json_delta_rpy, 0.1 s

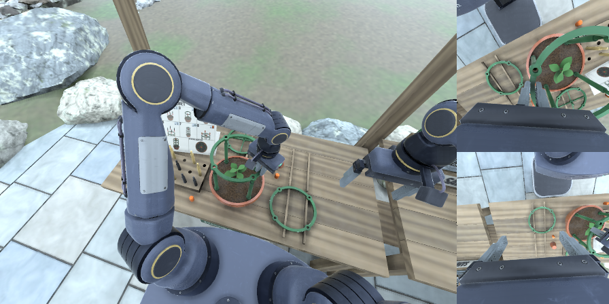R 321 -260 483, 0 0 -100, 0 100 0, 110. L 394 1 320, 0 2 -100, 51 86 2, 11. Base. Camera 42 19 900, 56 16 -81, 28 -96 0

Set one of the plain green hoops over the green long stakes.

{"left": {"position": {"x": -0.1, "y": 0.0, "z": -1.7}, "grip": 0.00}}
